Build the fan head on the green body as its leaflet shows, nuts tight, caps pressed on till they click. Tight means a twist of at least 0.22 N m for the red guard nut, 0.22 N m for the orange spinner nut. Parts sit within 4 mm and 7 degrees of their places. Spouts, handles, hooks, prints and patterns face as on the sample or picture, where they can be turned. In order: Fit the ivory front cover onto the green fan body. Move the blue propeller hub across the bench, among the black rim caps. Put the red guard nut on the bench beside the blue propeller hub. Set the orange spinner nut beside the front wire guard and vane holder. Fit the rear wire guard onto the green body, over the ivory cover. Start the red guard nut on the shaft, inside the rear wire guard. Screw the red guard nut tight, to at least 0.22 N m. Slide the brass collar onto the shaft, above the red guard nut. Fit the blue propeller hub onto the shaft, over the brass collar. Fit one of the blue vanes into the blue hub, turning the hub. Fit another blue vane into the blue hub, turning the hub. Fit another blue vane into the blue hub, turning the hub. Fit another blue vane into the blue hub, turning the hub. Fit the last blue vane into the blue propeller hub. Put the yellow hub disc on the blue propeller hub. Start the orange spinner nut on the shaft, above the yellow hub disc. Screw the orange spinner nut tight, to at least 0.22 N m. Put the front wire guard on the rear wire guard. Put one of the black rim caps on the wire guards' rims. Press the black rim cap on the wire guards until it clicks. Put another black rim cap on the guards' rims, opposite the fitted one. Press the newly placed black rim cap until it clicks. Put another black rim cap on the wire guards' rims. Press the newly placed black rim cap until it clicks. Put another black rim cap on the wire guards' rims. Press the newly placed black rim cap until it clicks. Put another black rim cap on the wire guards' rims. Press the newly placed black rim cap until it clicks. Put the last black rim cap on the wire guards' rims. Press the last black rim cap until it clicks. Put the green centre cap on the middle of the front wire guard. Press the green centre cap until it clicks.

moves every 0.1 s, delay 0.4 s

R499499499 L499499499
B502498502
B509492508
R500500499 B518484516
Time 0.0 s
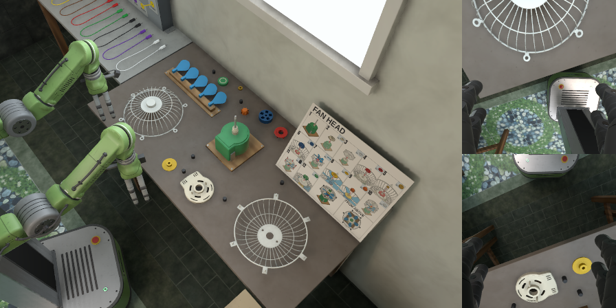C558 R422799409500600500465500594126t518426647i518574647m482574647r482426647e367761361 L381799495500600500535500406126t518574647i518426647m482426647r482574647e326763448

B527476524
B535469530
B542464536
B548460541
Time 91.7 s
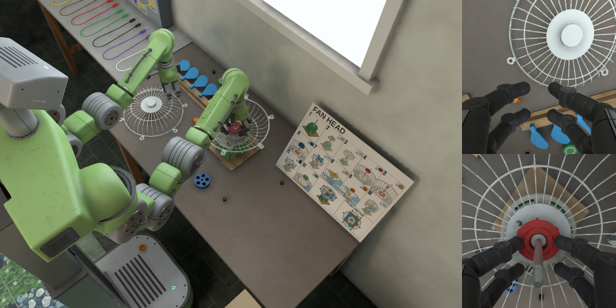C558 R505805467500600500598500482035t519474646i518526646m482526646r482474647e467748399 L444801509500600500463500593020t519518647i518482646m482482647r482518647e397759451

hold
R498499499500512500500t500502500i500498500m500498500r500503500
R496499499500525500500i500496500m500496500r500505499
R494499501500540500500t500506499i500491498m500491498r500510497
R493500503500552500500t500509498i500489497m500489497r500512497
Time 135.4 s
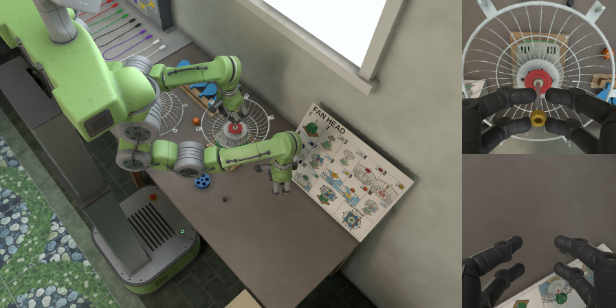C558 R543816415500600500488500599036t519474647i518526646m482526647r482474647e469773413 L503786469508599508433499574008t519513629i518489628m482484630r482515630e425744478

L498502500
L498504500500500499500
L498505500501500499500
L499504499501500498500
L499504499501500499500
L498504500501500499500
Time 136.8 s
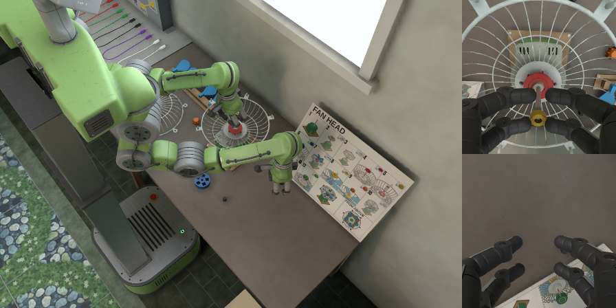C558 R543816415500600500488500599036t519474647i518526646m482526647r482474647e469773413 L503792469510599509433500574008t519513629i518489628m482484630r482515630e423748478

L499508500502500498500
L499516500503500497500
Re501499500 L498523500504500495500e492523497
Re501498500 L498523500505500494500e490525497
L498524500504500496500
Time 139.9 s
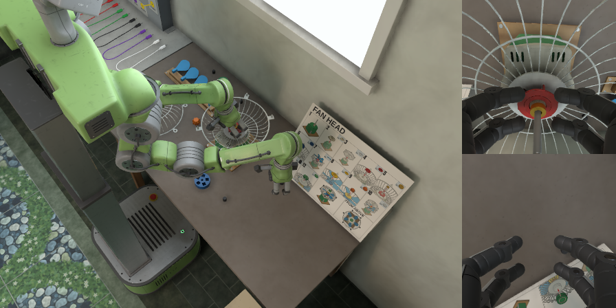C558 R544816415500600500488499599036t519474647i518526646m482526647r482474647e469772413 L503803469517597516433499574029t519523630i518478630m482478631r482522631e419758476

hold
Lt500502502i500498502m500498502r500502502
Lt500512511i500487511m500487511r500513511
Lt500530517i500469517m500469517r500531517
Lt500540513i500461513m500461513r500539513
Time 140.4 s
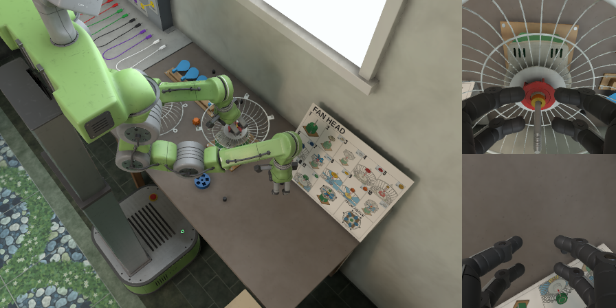C558 R544816415500600500488500599036t519474647i518526646m482526647r482474647e469772413 L503801469517597516433499574029t519523631i518478631m482477631r482522631e419757476

Lt500532505i500467505m500468505r500532505
Lt500521499i500478499m500478499r500522499
hold
hold
hold
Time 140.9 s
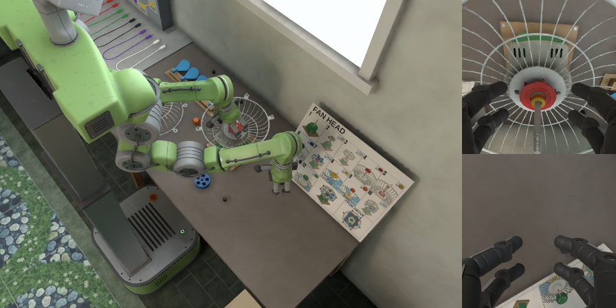C558 R543816415500600500488500599036t519474647i518526646m482526647r482474647e469772413 L503801469517597516433499574102t519559648i518442648m482442648r482558648e419757476

R497499489 L498489499t500491500i500506500m500506500r500494500
R495500476 L497479496t500487500i500512500m500512500r500489500
R491499460 L492469486500502501500i500511500m500511500r500489500
R488499449 L485467474499504502500t500493499i500511499m500510499r500490499
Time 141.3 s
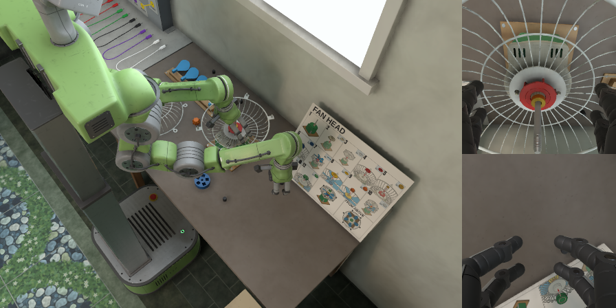C558 R544816415500600500488500599036t519474647i518526646m482526647r482474647e469772413 L503801469517597516433499574126t519574647i518427647m482426647r482574647e419757476

R486499441 L477473461499507504500t500495500i500511500m500511500r500490500
R486499438 L470485453498510505500t500495500i500511500m500511500r500489500
R486499437 L465498452498513506500t500494500i500512500m500512500r500489500
R486499438 L462509454497514506500t500493500i500512500m500511500r500489500
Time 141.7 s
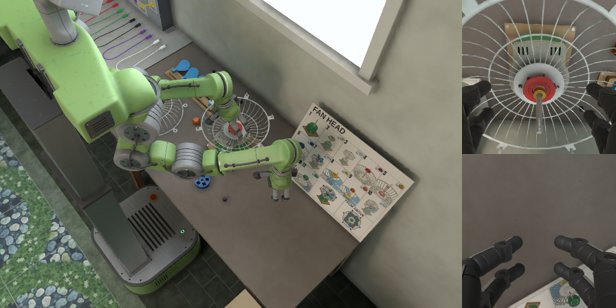C558 R541816404500600501488499599036t519474647i518526646m482526647r482474647e466772409 L502792465517597516434499575106t519561647i518439647m482438647r482562647e419751474

R486499438 L462520459497516507500t500492500i500505500m500510500r500490500
R486499438 L464529464497518507500t500492500i500505500m500505500r500495500
R486498437 L469539470496520507500t500492500m500503500r500496500
R486499437 L476545477496521506500t500502500m500502500
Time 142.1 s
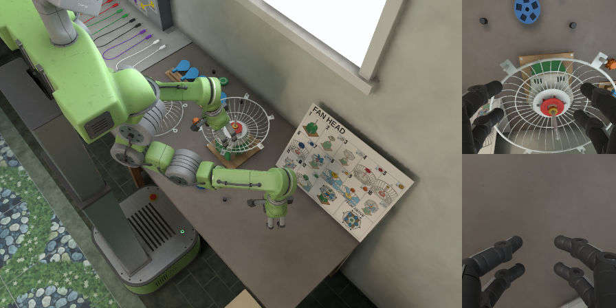C558 R536816378500600501488499599036t519474647i518526646m482526647r482474647e465771403 L489787446512599512446497584085t519554647i518453647m482452647r482549647e413748469

R487499441 L486550486496521505500t500499500i500509499m500509499r500490499
R488499447 L495550494497519504500t500496500i500501500m500501500r500499500
R491499459 L502542501498515503500t500495500i500504500m500503500r500497500
R494499473 L506530504498510502500t500496500i500496500m500497500r500504500
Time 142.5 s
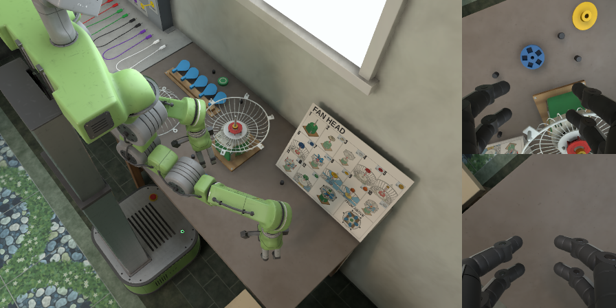C558 R530816353500600501488499599036t519474647i518526646m482526647r482474647e468768393 L476800432505600505470497595069t519544647i518459647m482459647r482541647e407755468

R497498487 L504521503i500497500
R498498496 L501516502499502500500m500497500
L499509501r500501500
L499502500500500499500m500499500
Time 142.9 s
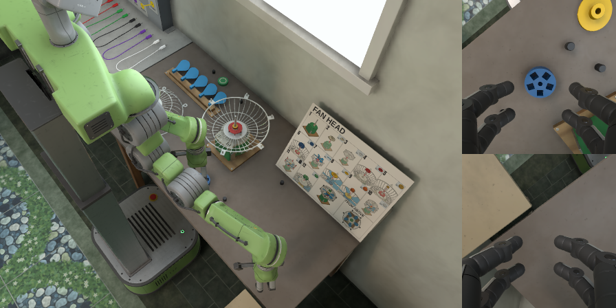C558 R526816333500600501488499599036t519474647i518526646m482526647r482474647e471766384 L474819430500600501495499600062t519541647i518463646m482463647r482537647e408764468

hold
L499499500
hold
hold
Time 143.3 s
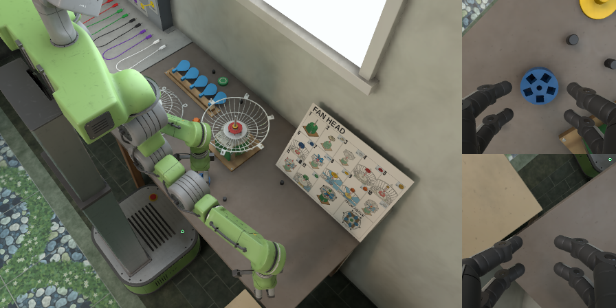C558 R526816330500600501488499599036t519474647i518526646m482526647r482474647e471766383 L475825430500600500498500600064t519540647i518460646m482460647r482540647e408766469

R499499502
L499500501
hold
hold
hold
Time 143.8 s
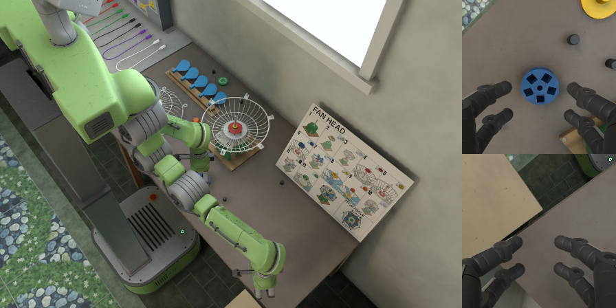C558 R526816330500600501488499599036t519474647i518526646m482526647r482474647e471766383 L475825430500600500497500600064t519540647i518460646m482460647r482540647e408766469

L499508501
L499518501
L498523501
L498523500
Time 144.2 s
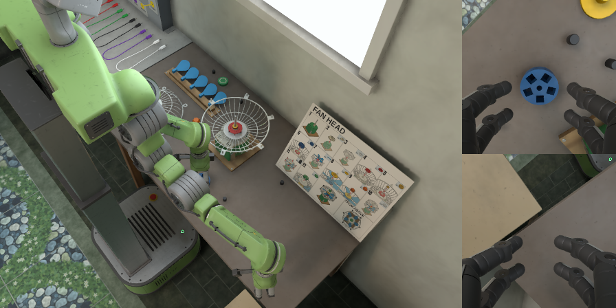C558 R526816331500600501488499599036t519474647i518526646m482526647r482474647e471766383 L475825430500600500497500600064t519540647i518460646m482460647r482540647e408766469

L499519500
L499513500
L499506500
hold
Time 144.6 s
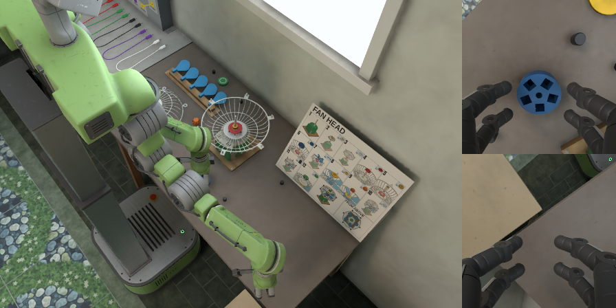C558 R526816331500600501488499599036t519474647i518526646m482526647r482474647e471766383 L475833430500600500497500600064t519540647i518460646m482460647r482540647e408769469

hold
L499500501
Lt500497500i500503500m500503500r500497500
Lt500491500i500508500m500508500r500492500
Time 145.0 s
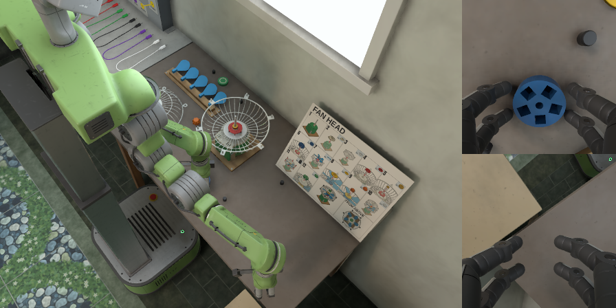C558 R526816331500600501488499599036t519474647i518526646m482526647r482474647e471766383 L475837430500600500497500600064t519540647i518460646m482460647r482540647e408771469

Lt500499500i500502500m500502500r500498500
Lt500495499i500508499m500508499r500492499
Lt500497500i500502500m500502500r500498500
Lt500495500i500505500m500505500r500495500
Lt500499500i500501500m500501500r500499500
Lt500497499i500507499m500506499r500494499
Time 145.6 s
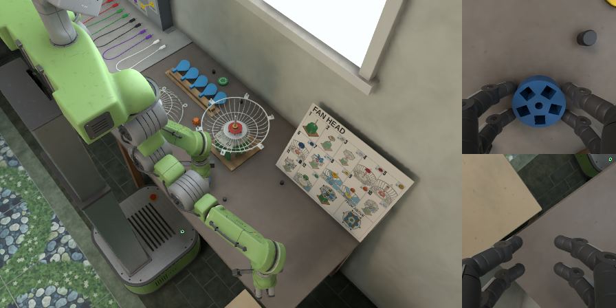C558 R526816331500600501488499599036t519474647i518526646m482526647r482474647e471766383 L475837430500600500497500600054t519535647i518466646m482465646r482535646e408771469

Lt500493498i500512498m500510498r500490498
Lt500491498i500514497m500513497r500487497
hold
Lm500510498
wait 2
L499495500
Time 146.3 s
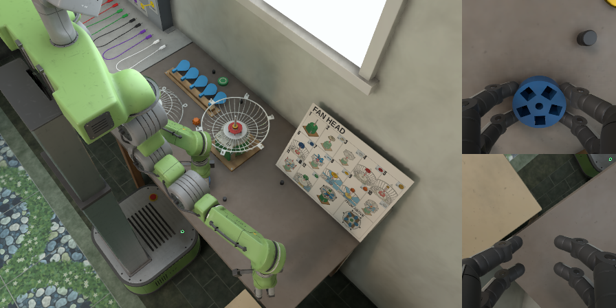C558 R526816331500600501488499599036t519474647i518526646m482526647r482474647e471766383 L475837430500600500497500600046t519531646i518469646m482471646r482530646e408771469

L499489500
L499480500
L498470500500500501500
L498456497499499501500
L497445496500498500500
L497438498500496500500
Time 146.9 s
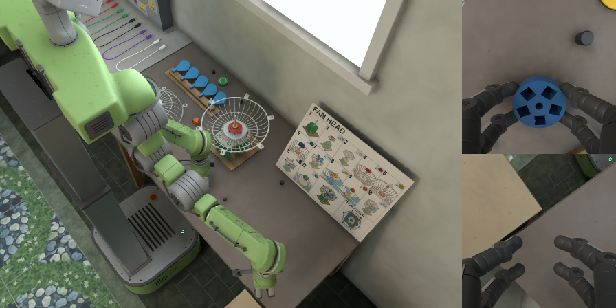C558 R526816331500600501488499599036t519474647i518526646m482526647r482474647e471766383 L475833430500600500497500600046t519531646i518469646m482471646r482530646e408769469

L499438503500494501500
L506443516500492501500
L513451530501491501500
L521461542501491501500
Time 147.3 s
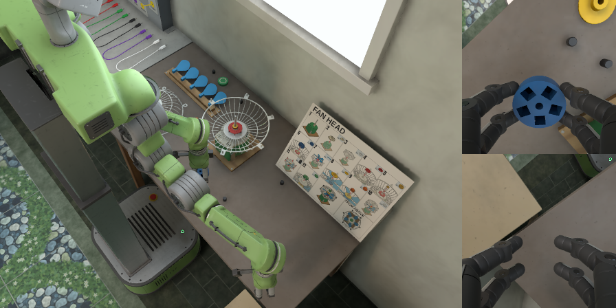C558 R526816331500600501488499599036t519474647i518526646m482526647r482474647e471766383 L475812429500600499495501600046t519531646i518469646m482471646r482530646e408760468

L527470548500491501500
L532477550500492500500
L535481550500492500500
L538485548501493500500
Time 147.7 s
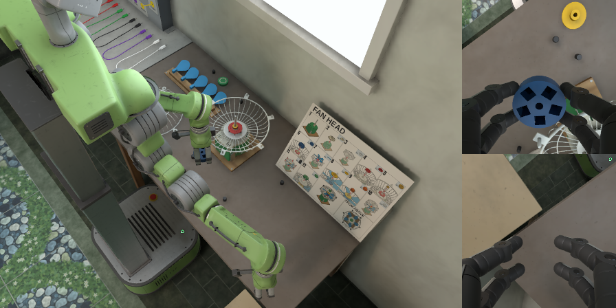C558 R526816331500600501488499599036t519474647i518526646m482526647r482474647e471766383 L480792439500600499483501598046t519531646i518469646m482471646r482530646e412748471

L538487544501494500500
L533491536501496499500
L526495526500497499500
L515502514
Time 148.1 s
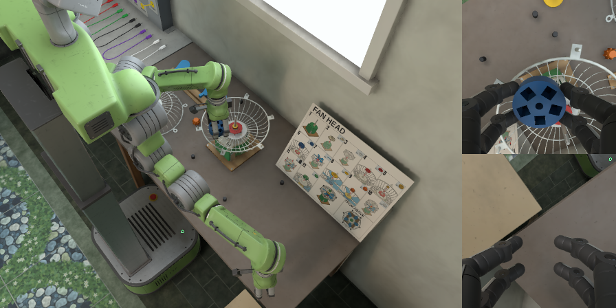C558 R526816331500600501488499599036t519474647i518526646m482526647r482474647e471766383 L495784460499600499472501596046t519531646i518469646m482471646r482530646e422741477

L506506506
hold
L498501499
hold
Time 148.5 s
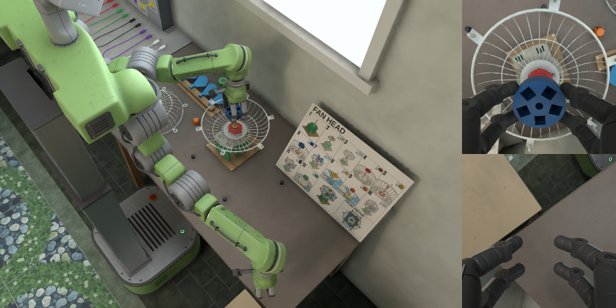C558 R526816331500600500488499599036t519474647i518526646m482526647r482474647e471766383 L506782471498600499467501594046t519531646i518469646m482471646r482530646e432737481

hold
L499500500
L499502500
L498503500
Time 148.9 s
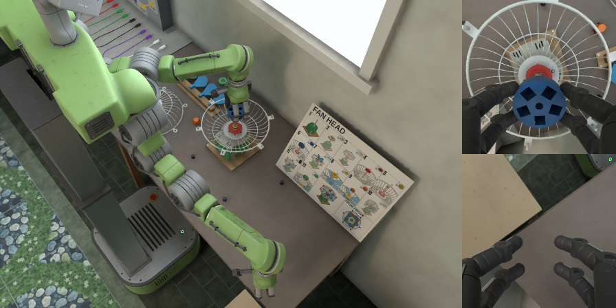C558 R526816331500600501488499599036t519474647i518526646m482526647r482474647e471766383 L507783471499600499467501595046t519531646i518469646m482471646r482530646e432738481

Re501499499 L497504500e501509499
Re501498499 L498504499501500499500e501511499
L498505499
L498504500
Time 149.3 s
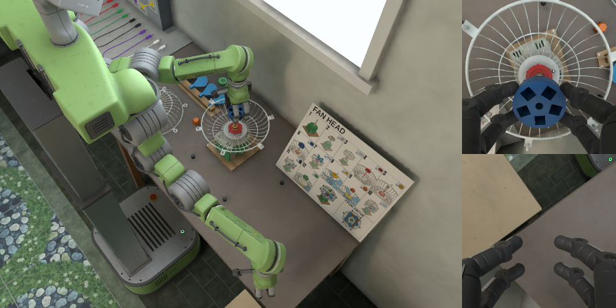C558 R526816331500600501488499599036t519474647i518526646m482526647r482474647e471766383 L507784471499600499467500595046t519531646i518469646m482471646r482530646e432739481

L498505500
L499505500
hold
hold
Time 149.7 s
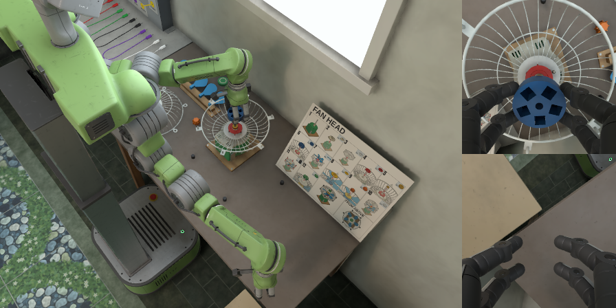C558 R526816331500600501488499599036t519474647i518526646m482526647r482474647e471765383 L507787471500600500467500595046t519531646i518469646m482471646r482530646e432742480

hold
hold
L498499500
hold
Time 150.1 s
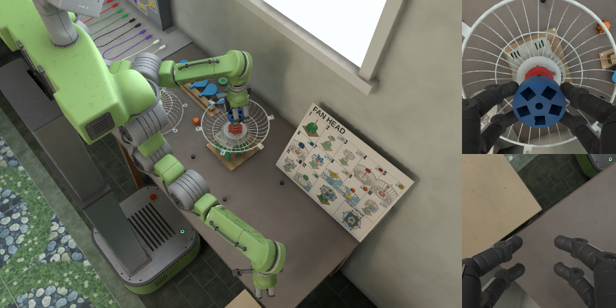C558 R526816331500600501488499599036t519474647i518526646m482526647r482474647e471765383 L507788471500600500467500595046t519531646i518469646m482471646r482530646e432743480

L498498500
hold
L498499500
hold
L498501500
L498509500
L498519500
L498526500
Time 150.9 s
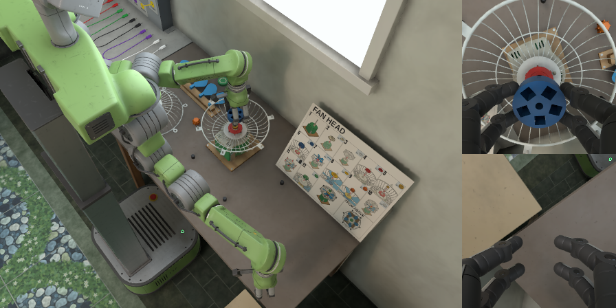C558 R526816331500600501488499599036t519474647i518526646m482526647r482474647e471765383 L507788471500600500467500595046t519531646i518469646m482471646r482530646e432743480

L498527500
L498521500499500499500
L498514500
L499506500
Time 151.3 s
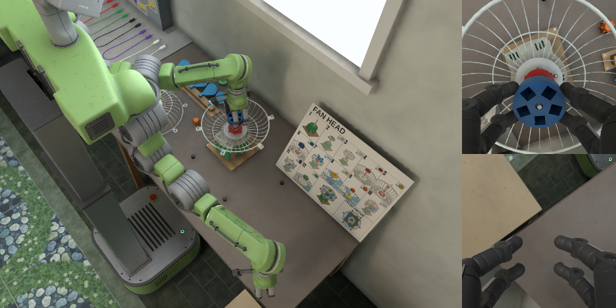C558 R526816331500600501488499599036t519474647i518526646m482526647r482474647e471765383 L506795471499600500467500594046t519531646i518469646m482471646r482530646e431747480

hold
Li501514496r501489498
hold
Lt500494499i500510498m500507499r500492499
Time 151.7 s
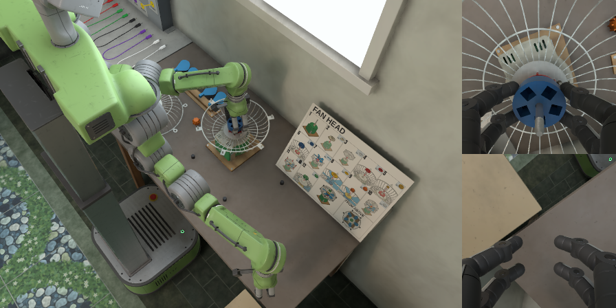C558 R526816331500600501488499599036t519474647i518526646m482526647r482474647e471765383 L506801471500600499467501595046t519531646i518469646m482471646r482530646e431752481

Lt500498500i500503500m500502500r500497500
Lt500501500i500499500m500499500r500500499
L498500500t500501500i500499500m500499500r500501500
Lt500502500i500498500m500498500r500502500
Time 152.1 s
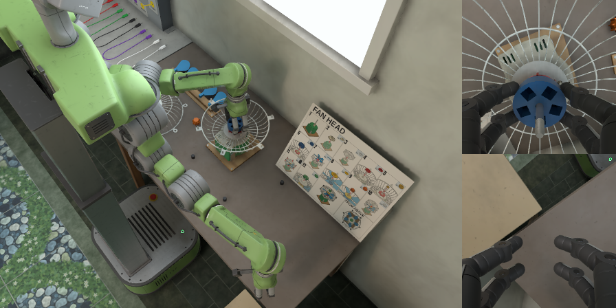C558 R526816331500600501488499599036t519474647i518526646m482526647r482474647e471765383 L507801471500600499467501594046t519531646i518469646m482471646r482530646e431752481

Lt500502500i500498500m500498500r500502500
Lt500505500i500495500m500493500r500506500
hold
hold
hold
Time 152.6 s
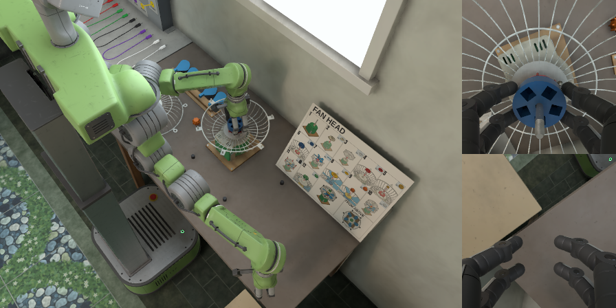C558 R526816331500600501488499599036t519474647i518526646m482526647r482474647e471765383 L506801471500600499467501594051t519534647i518467646m482468646r482533646e431752481

L498498500
L498494500
L498488500
L498477501
L497466504t499500500
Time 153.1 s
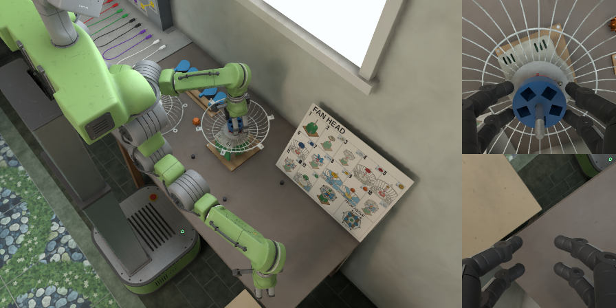C558 R526816331500600501488499599036t519474647i518526646m482526647r482474647e471765383 L506801471500600499467501594059t519538647i518463646m482462646r482538646e431752481

L492459517502497498500
L485460530503495496500
L478472544505492494500
L474486553507489493500
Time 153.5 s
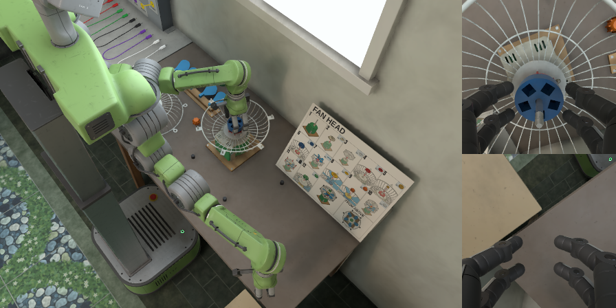C558 R526816331500600501488499599036t519474647i518526646m482526647r482474647e471765383 L506795471500600499467501595059t519538647i518463646m482462646r482538646e431747481

L473502557507488491500
L474513557507487490500
L475524554507487490500
L476532551506488491500
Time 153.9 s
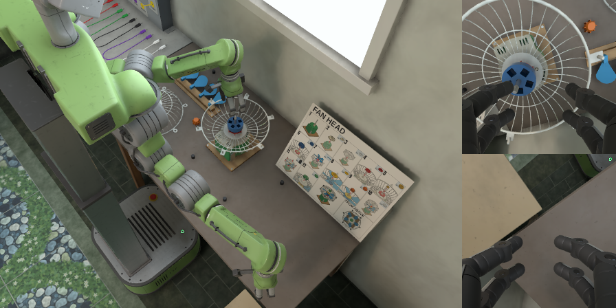C558 R526816331500600501488499599036t519474647i518526646m482526647r482474647e471765383 L501781485507600505459499591059t518538647i518463646m482462646r482538646e421745486

L478541546505490492500
L480547539505491492500
L485552528504494494500
L490552518502497497500
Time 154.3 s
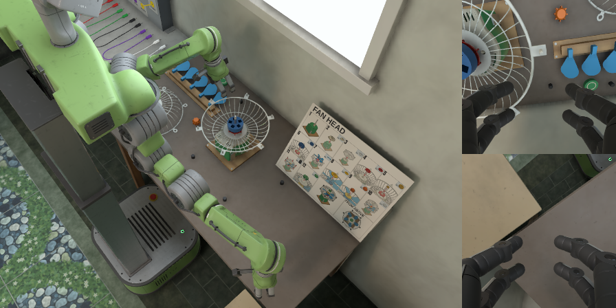C558 R526816331500600501488499599036t519474647i518526646m482526647r482474647e471765383 L491788508519597516443498582059t518538647i518463646m482462646r482538646e406758491

L495541509501498498500
L497528503501499499500
L499514500
hold
